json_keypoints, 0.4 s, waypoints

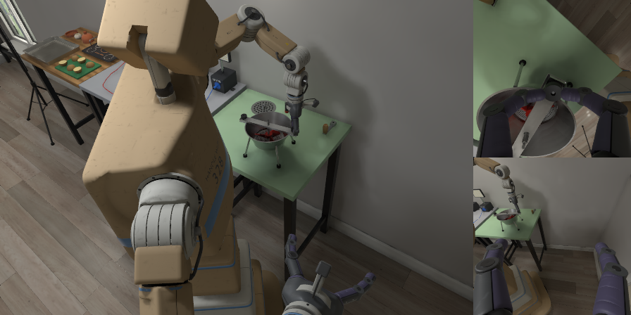R 301 -302 465, 44 80 -40, 84 -53 -12, 126, tips 0 -74 146, 0 74 147. L 350 423 149, -1 0 -100, -3 -100 0, 19, tips 0 20 130, 0 -16 131. Base. Camera 185 -606 1046, -5 71 -70, 99 -3 -10
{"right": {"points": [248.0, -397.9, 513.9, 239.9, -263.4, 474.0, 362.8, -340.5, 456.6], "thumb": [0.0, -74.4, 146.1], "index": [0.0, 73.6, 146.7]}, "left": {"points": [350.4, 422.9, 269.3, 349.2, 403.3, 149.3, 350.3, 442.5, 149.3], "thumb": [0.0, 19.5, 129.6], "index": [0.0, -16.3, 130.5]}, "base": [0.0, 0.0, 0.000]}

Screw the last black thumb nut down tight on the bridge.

{"right": {"points": [248.1, -397.4, 513.8, 239.9, -263.0, 473.9, 362.8, -340.1, 456.5]}, "left": {"points": [351.5, 422.6, 267.1, 346.3, 411.1, 147.2, 356.0, 433.6, 147.1], "thumb": [0.0, 2.1, 119.9], "index": [0.0, 11.9, 110.7]}, "base": [0.0, -0.2, -0.001]}
